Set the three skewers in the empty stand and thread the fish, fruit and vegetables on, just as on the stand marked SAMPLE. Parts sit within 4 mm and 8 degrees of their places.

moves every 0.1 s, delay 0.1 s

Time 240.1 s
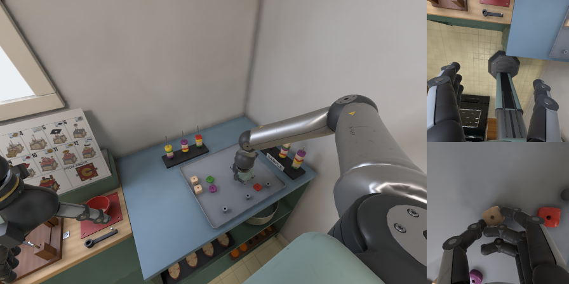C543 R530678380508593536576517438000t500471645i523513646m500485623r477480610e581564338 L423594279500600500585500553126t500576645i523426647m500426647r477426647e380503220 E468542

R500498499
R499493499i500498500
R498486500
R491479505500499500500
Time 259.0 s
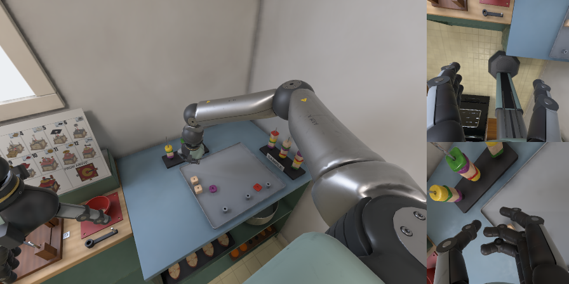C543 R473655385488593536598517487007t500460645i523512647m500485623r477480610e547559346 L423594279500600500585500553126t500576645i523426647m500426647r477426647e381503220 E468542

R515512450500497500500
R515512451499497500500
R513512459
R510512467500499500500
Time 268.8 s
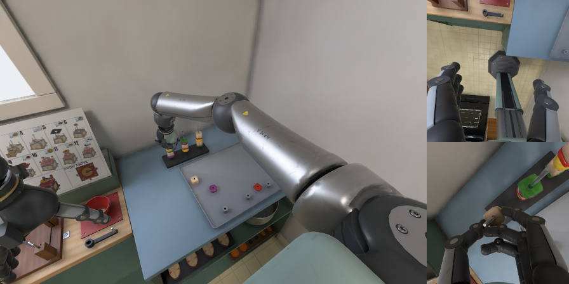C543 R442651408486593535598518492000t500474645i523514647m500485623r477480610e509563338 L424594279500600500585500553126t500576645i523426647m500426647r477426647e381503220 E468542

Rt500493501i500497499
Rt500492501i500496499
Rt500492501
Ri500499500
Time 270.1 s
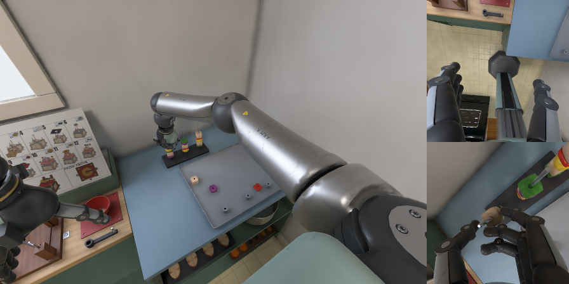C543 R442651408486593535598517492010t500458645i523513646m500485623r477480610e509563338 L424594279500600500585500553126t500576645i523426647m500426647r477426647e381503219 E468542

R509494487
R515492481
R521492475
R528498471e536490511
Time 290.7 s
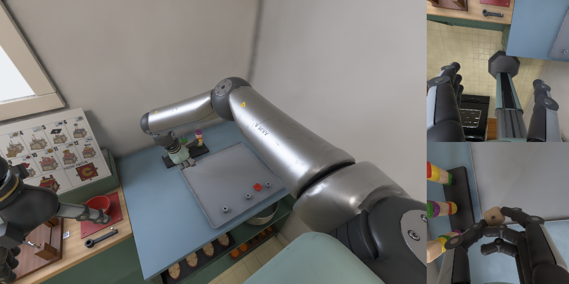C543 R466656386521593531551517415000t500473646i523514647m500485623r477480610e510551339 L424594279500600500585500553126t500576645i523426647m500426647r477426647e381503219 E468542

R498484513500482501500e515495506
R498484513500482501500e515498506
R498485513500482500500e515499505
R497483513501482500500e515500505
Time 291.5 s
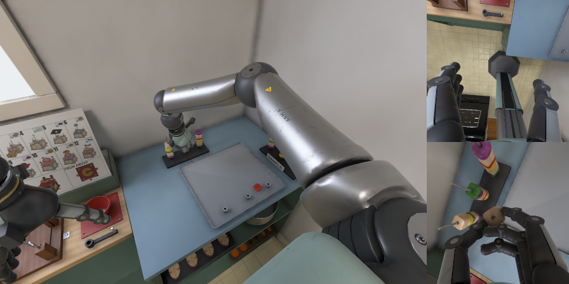C543 R462642399501593537588517455000t500473646i523514647m500485623r477480610e524546343 L423595279500600500585500553126t500576645i523426647m500426647r477426647e381503220 E468542

R496481517500483501500
R496482515500486501500
R497485513500489500500
R497488510500492500500
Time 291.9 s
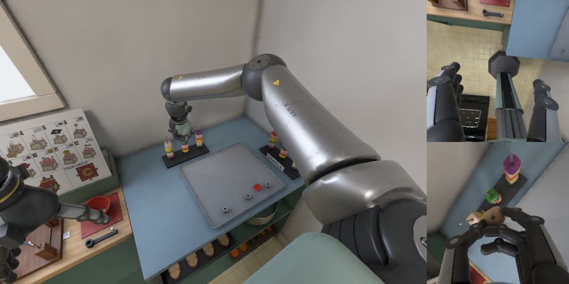C543 R461636406493593536595517475000t500473646i523514647m500485623r477480610e526543343 L424595279500600500585500553126t500576645i523426647m500426647r477426647e381503220 E468542

R499491506500495500500
R499494504
R500496502501499501500
R500498500
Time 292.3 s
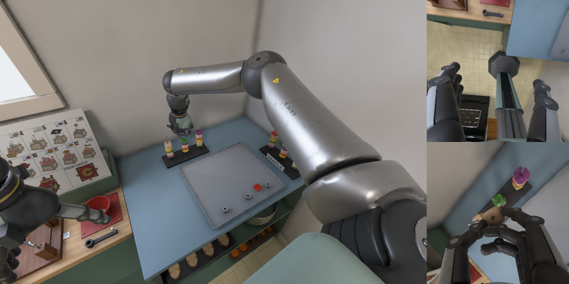C543 R459632410490593536597517483000t500473646i523514647m500485623r477480610e525541343 L424595279500600500585500553126t500576645i523426647m500426647r477426647e381503220 E468542

R501498499500500500500
hold
hold
hold
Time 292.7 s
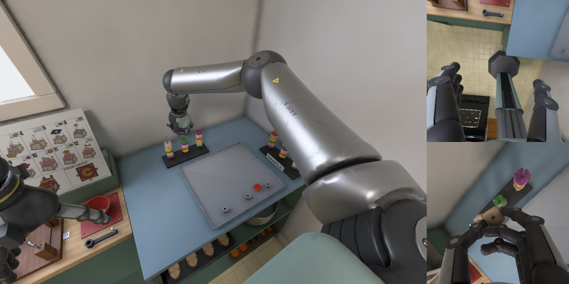C543 R459632410489593536597517484000t500473646i523514647m500485623r477480610e525541342 L424595279500600500585500553126t500576645i523426647m500426647r477426647e381503219 E468542

hold
hold
R500499498
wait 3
R501499505
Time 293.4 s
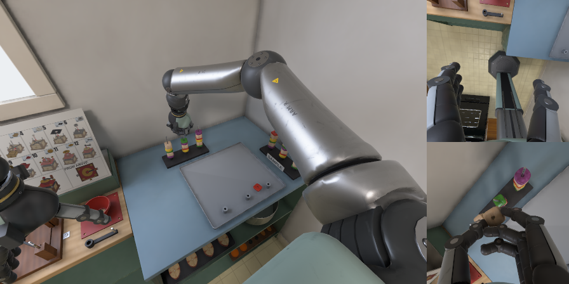C543 R459632410489593536597517484000t500473646i523514647m500485623r477480610e525541342 L424595279500600500585500553126t500576645i523426647m500426647r477426647e381503220 E468542

R501500511
R501500514
R500500515
R501500512
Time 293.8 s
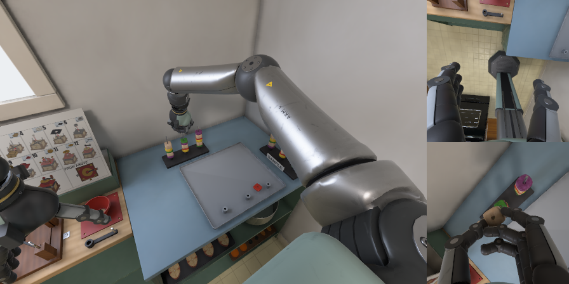C544 R459632416489593536597517484000t500473646i523514647m500485623r477480610e521544342 L423595279500600500585500553126t500576645i523426647m500426647r477426647e381503219 E468542

R501500506e491512499
R501501502
R502504499
R501504499
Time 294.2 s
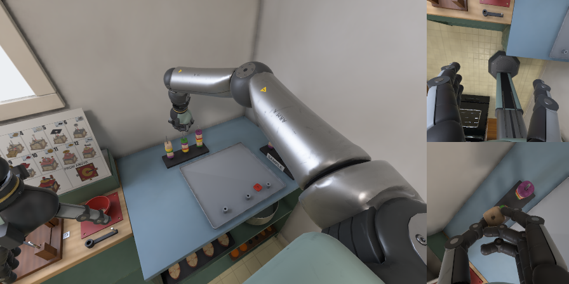C544 R459633418489593536597517484000t500473646i523514647m500485623r477480610e519547342 L424594279500600500585500553126t500576645i523426647m500426647r477426647e381503219 E468542

R501505499
R501507498
R501510498
R501517498
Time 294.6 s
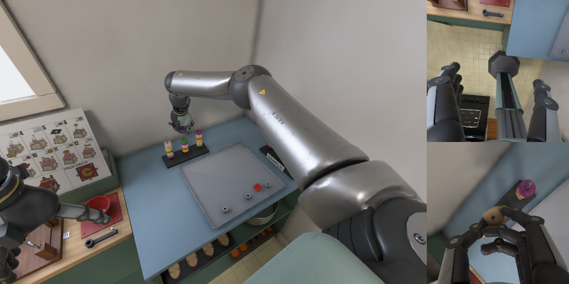C543 R459636418489593536597518484000t500473646i523514647m500485623r477480610e519548342 L424594279500600500585500553126t500576645i523426647m500426647r477426647e381503219 E468542

R501523498
R501524498
R501521498
R501514498
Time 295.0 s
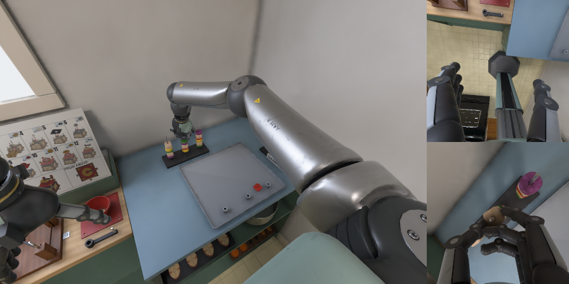C544 R459646418489593536597517484000t500473646i523514647m500485623r477480610e518554342 L424594279500600500585500553126t500576645i523426647m500426647r477426647e381503219 E468542

R501507498
R501502498
R501500498
hold
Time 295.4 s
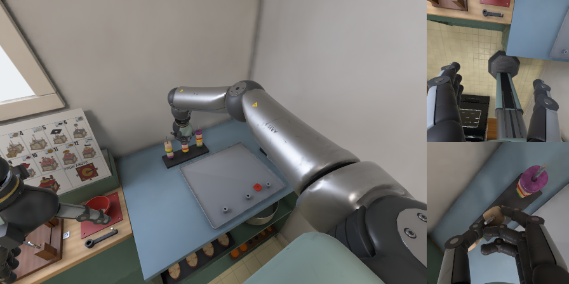C544 R459649418489593536597517484000t500473646i523514647m500485623r477480610e517557342 L424594279500600500585500553126t500576645i523426647m500426647r477426647e381503219 E468542

hold
Rt500494501i500502500
Rt500493501
Rt500492501
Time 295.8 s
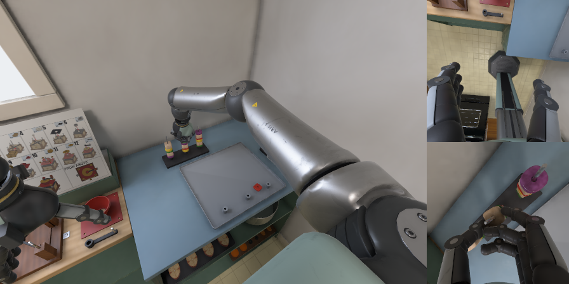C544 R459649418489593536597517484000t500471646i523514647m500485623r477480610e517557342 L424594279500600500585500553126t500576645i523426647m500426647r477426647e381503219 E468542

Rt500495500i500502500
hold
Rt500497499i500502500
hold
Rt500497499
Rt500497499i500501499
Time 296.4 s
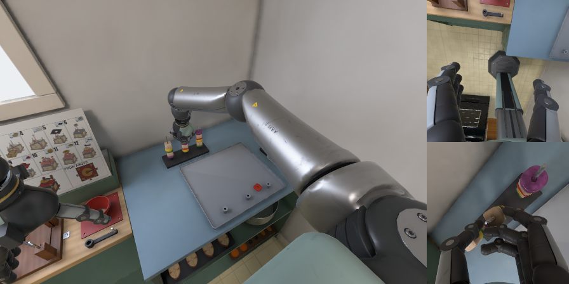C544 R459649418489593536597518484005t500462645i523518647m500485623r477480610e517557342 L424594279500600500585500553126t500576645i523426647m500426647r477426647e381503219 E468542

Rt500496499
Rt500496499
hold
R502499498
R504496493
R507492488
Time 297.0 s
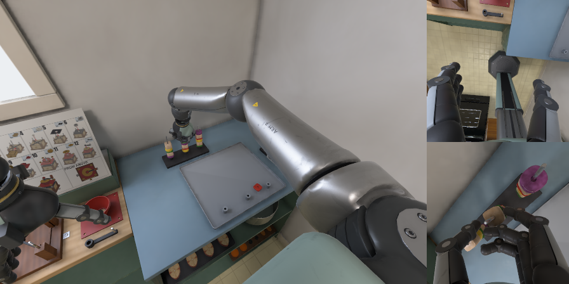C544 R459649418489593536597517484008t500459645i523518646m500485623r477480610e517557342 L424594279500600500585500553126t500576645i523426647m500426647r477426647e381503219 E468542

R512492484
R518494481500502500500
R527498476500506500500
R535502473500509500500
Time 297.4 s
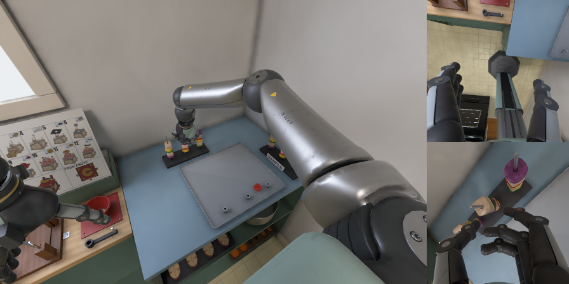C543 R465647411490593536597518481008t500459645i523518646m500485623r477480610e527552344 L424594279500600500585500553126t500576645i523426647m500426647r477426647e381503219 E468542

R540506471500512500500
R541507472500515500500
R542508472499516499500
R540509473499517499500
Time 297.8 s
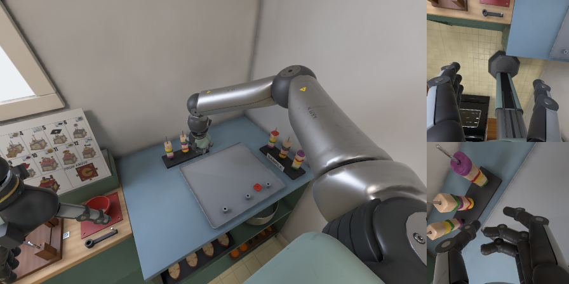C543 R483650399497593538591518463008t500459645i523518646m500485623r477480610e545550346 L423594279500600500585500553126t500576645i523426647m500426647r477426647e381503219 E468542

R540509473500518500500
R538509474500518500500e519501498
R537508475500517499500e515501498
R537508476500518499500
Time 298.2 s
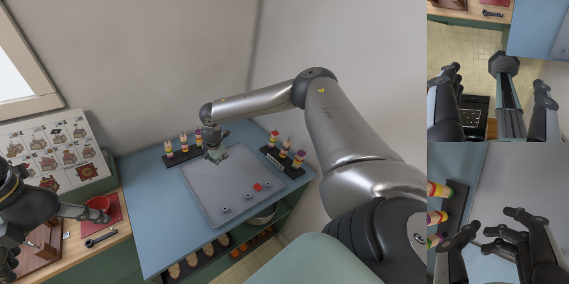C543 R500654387507593537578518440008t500459645i523518646m500485623r477480610e556551345 L423594279500600500585500553126t500576645i523426647m500426647r477426647e381503219 E468542

R537508476499518499500
R538509475499517499500
R539509475500517500500
R540509475500517500500
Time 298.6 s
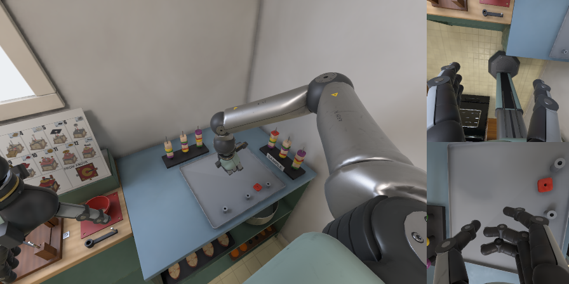C543 R517659377517593533559517421008t500459645i523518646m500485623r477480610e565553344 L423594279500600500585500553126t500576645i523426647m500426647r477426647e381503220 E468542

R541510474500516499500
R540510475500513499500e521504493
R533510479500510500500
R525509484500507500500
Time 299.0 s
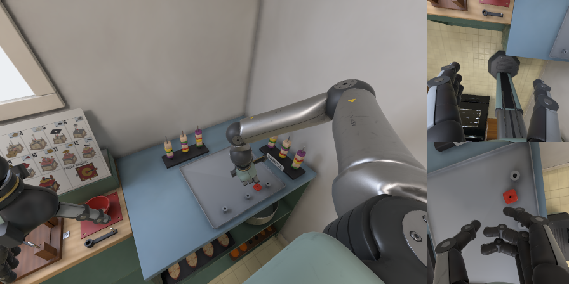C543 R535664366524593529540518410008t500459645i523518646m500485623r477480610e576556340 L423594279500600500585500553126t500576645i523426647m500426647r477426647e381503220 E468542

R517508489500504499500
R510506493500502500500
R504505496
R501504498
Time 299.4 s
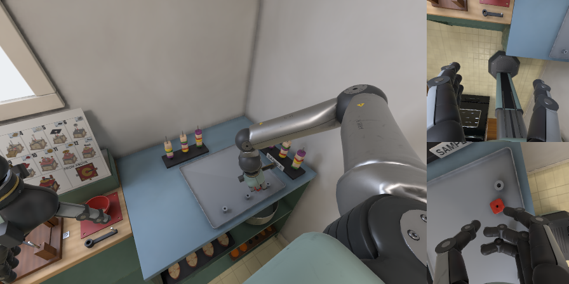C543 R541667363525593527535518408008t500459645i523518646m500485623r477480610e582558338 L423594279500600500585500553126t500576645i523426647m500426647r477426647e381503220 E468542

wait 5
R499499499
hold
hold
hold
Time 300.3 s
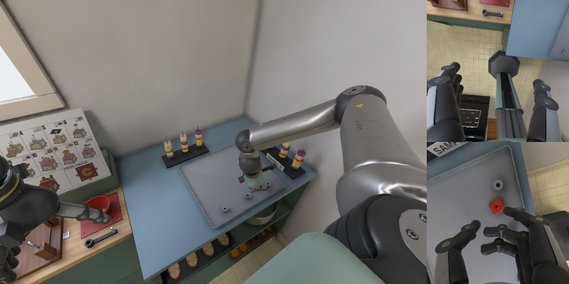C543 R541668363525593527535518408008t500459645i523517646m500485623r477480610e582558338 L423594279500600500585500553126t500576645i523426647m500426647r477426647e381503220 E468542

Ri500498500
hold
hold
Ri500498500
hold
Ri500498500
hold
Ri500498500
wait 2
R504504500
R508510501
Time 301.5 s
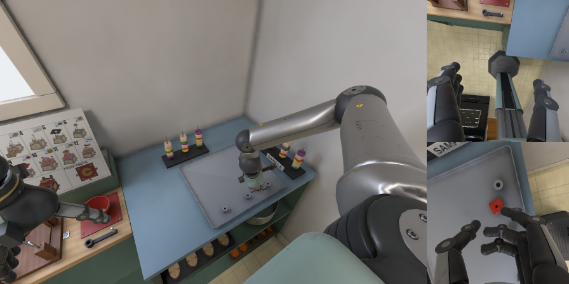C543 R541668363525593527535518408008t500459645i523513646m500485623r477480610e582559338 L423594279500600500585500553126t500576645i523426647m500426647r477426647e381503220 E468542

R510516502
R511520502
R507517501e499512498
R502513500e498513499
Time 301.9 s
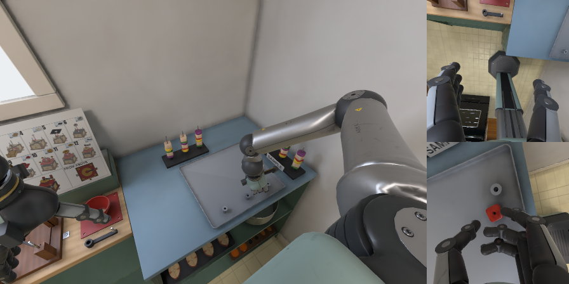C543 R546676364526593527535517408008t500459645i523513646m500485623r477480610e584563337 L423594279500600500585500553126t500576645i523426647m500426647r477426647e381503220 E468542

R499509499
R499505498500500500500
hold
hold
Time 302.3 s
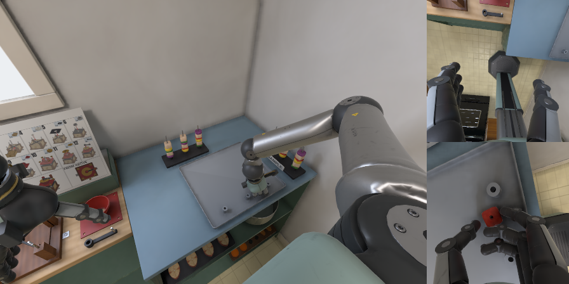C543 R546680364526593527535517408008t500459645i523513646m500485623r477480610e583565337 L423594279500600500585500553126t500576645i523426647m500426647r477426647e381502219 E468542

hold
R500500499
hold
R500500499
hold
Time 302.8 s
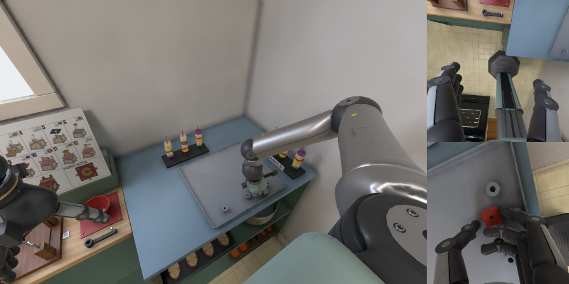C543 R546680364526593527535517408008t500459645i523513646m500485623r477480610e583565337 L423594279500600500585500553126t500576645i523426647m500426647r477426647e381503220 E468542

hold
hold
R500499498
R500500498
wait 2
Rt500506500i500499501
hold
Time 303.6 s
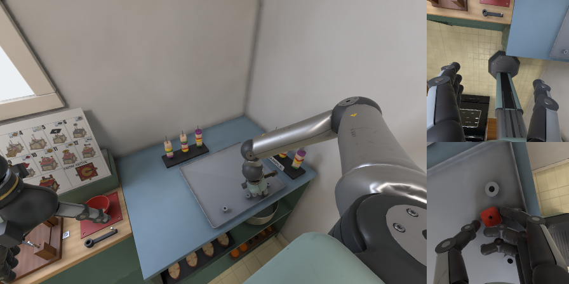C543 R546680364526593527535517408008t500459645i523513646m500485623r477480610e583565337 L423594279500600500585500553126t500576645i523426647m500426647r477426647e381503220 E468542

Ri500499501
Rt500505500
Rt500505501i500501500
Rt500505501i500502500
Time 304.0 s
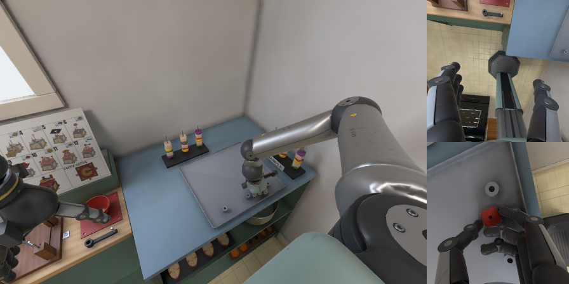C543 R546680364526593527535517408002t500465645i523511647m500485623r477480610e583565337 L423594279500600500585500553126t500576645i523426647m500426647r477426647e381503220 E468542

Rt500505500
R500500499t500506500i500502500
Rt500506500i500502500
hold
hold
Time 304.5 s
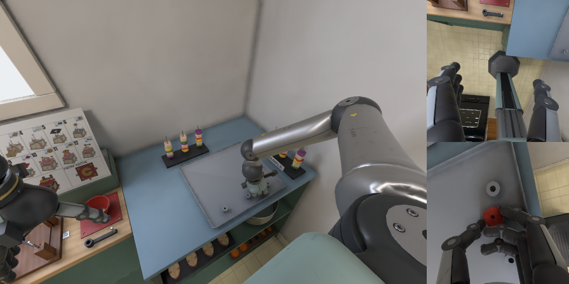C543 R546680365526593528535518408000t500470646i523515647m500485623r477480610e583565337 L423594279500600500585500553126t500576645i523426647m500426647r477426647e381503220 E468542

Ri500499499
R501500498i500497499
R501495498t500504499i500497500
R499488499
R490482502500499500500
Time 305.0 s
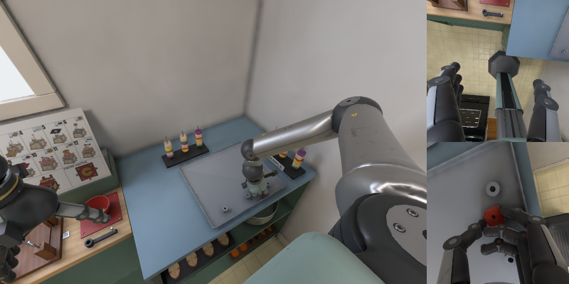C543 R546679364526593527535518408000t500471646i523514647m500485623r477480610e584564337 L423594279500600500585500553126t500576645i523426647m500426647r477426647e381503220 E468542

R480478505500497500500t500504500
R469478508500494499500i500496499
R461478511500492499500t500505499i500495498
R457479513500489500500t500504499
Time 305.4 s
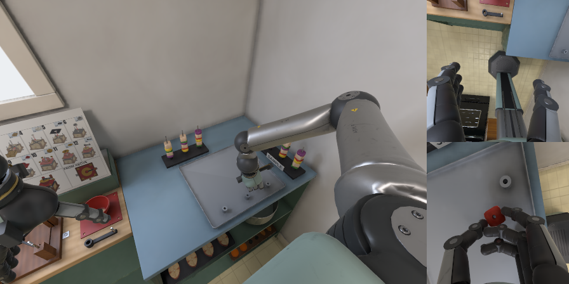C543 R535670368524593529541517410000t500473646i523515647m500485623r477480610e576561341 L423594279500600500585500553126t500576645i523426647m500426647r477426647e380503220 E468542

R456481513500487500500
R457482512500486500500e469489509
R457482513500486500500
R457482513500485500500
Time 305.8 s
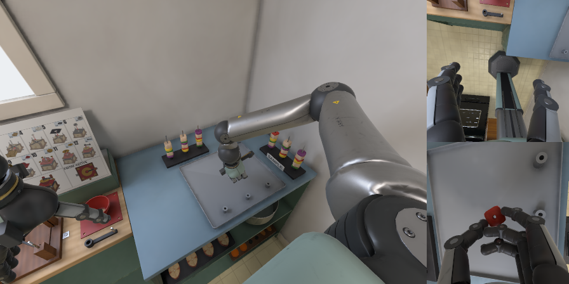C543 R519663373519593532556517419000t500473646i523514647m500485623r477480610e567558343 L423594279500600500585500553126t500576645i523426647m500426647r477426647e381503219 E468542

R457483512500484500500
R457482514501483501500
R457482514500483501500
R458483513500483500500
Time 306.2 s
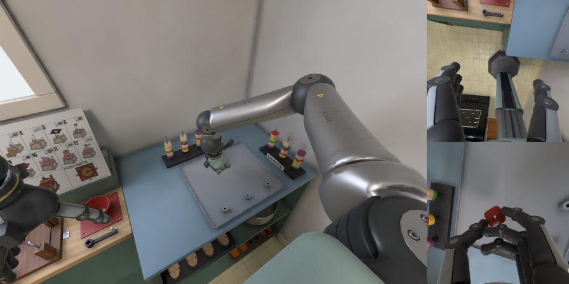C543 R497655380509593536576517437000t500473646i523514647m500485623r477480610e553553346 L423594279500600500585500553126t500576645i523426647m500426647r477426647e381503220 E468542

R458483513500483500500
R457482514500483501500
R457482514500484501500
R458483514500484501500e471490498
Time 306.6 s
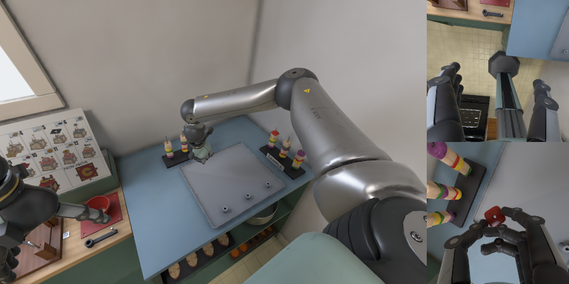C543 R478647387500593537589517458000t500473646i523514647m500485623r477480610e542550346 L423594279500600500585500553126t500576645i523426647m500426647r477426647e381503220 E468542

R458483514501485501500e468490497
R458482514501486500500e467496496
R457483514500487500500e464498494
R463485512500490501500
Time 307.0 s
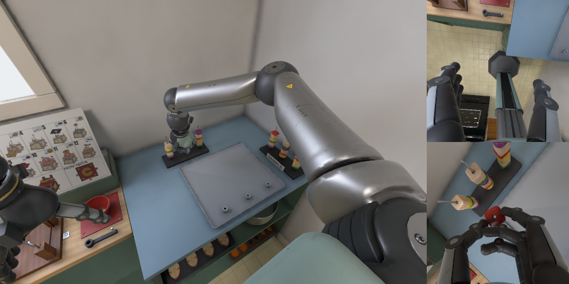C543 R458640394491593536596517480000t500473646i523514647m500485623r477480610e528547344 L423594279500600500585500553126t500576645i523426647m500426647r477426647e381503220 E468542

R468486511500492501500
R476490508501495500500
R483493505501497500500
R490495503500498501500
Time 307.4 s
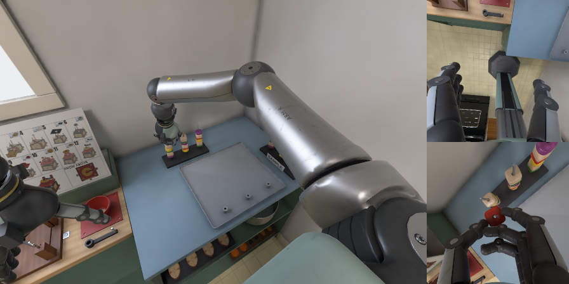C543 R445635398488593535598517490000t500473646i523514647m500485623r477480610e518547341 L424594279500600500585500553126t500576645i523426647m500426647r477426647e381503219 E468542

R494496502500498501500
R496497501
R497498500
hold
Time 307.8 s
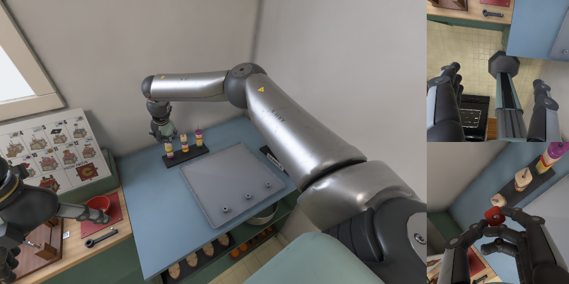C543 R442634399486593534598518492000t500473646i523514647m500485623r477480610e515547340 L424594279500600500585500553126t500576645i523426647m500426647r477426647e381503219 E468542

hold
hold
hold
hold
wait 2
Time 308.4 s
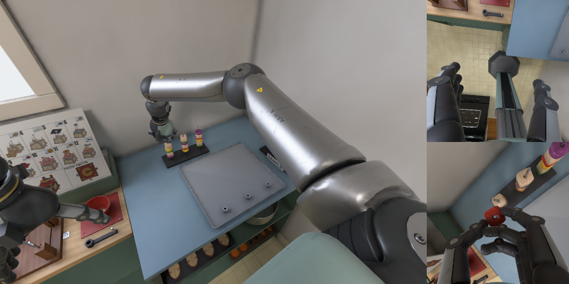C543 R441634399486593535598518492000t500473646i523514647m500485623r477480610e515547340 L424594279500600500585500553126t500576645i523426647m500426647r477426647e381503219 E468542

R502499499
hold
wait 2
R501499505
R501500511
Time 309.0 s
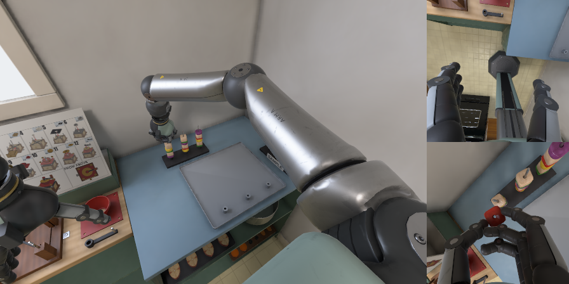C543 R442634400486593534598518492000t500473646i523514647m500485623r477480610e515547340 L424594279500600500585500553126t500576645i523426647m500426647r477426647e381503219 E468542

R501501515
R501500515
R501499511
R502500506
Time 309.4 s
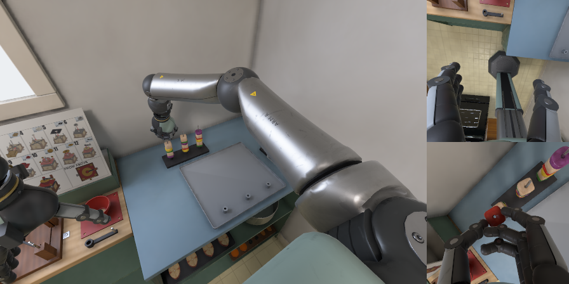C544 R442634406486593534598518492000t500473646i523514647m500485623r477480610e511549339 L424594279500600500585500553126t500576645i523426647m500426647r477426647e381503219 E468542

R502502502
R501504500
R501506498
R501506498
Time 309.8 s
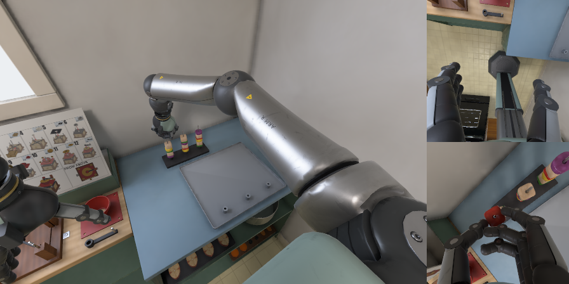C543 R442636408486593534598518492000t500473646i523514647m500485623r477480610e510551339 L424594279500600500585500553126t500576645i523426647m500426647r477426647e381503219 E468542

R501508499
R501512499
R502518498
R502522498
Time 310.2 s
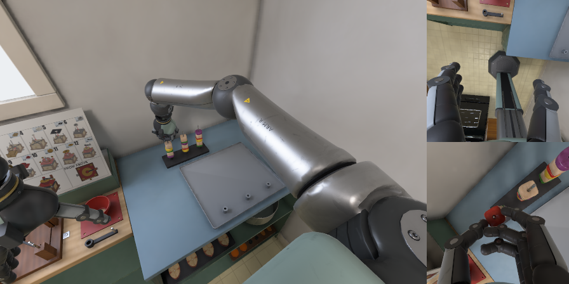C543 R442640408486593535598518492000t500473646i523514647m500485623r477480610e509553339 L424594279500600500585500553126t500576645i523426647m500426647r477426647e381503219 E468542

R501517499
R502510499
R502503499
hold
